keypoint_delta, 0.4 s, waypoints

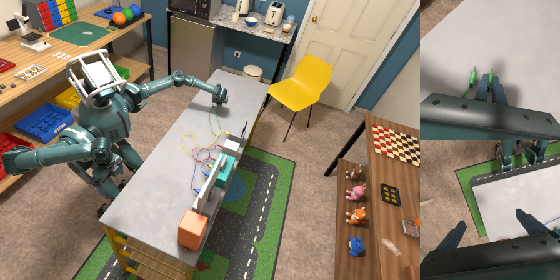R -307 899 585, 0 100 0, 38 0 93, 110. L 188 1124 1469, 0 82 57, 100 0 0, 11. Base. Camera 1160, 8 72 69, 99 -11 0

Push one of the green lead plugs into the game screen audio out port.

R500500500 L466457421526499489549499500 B500500500
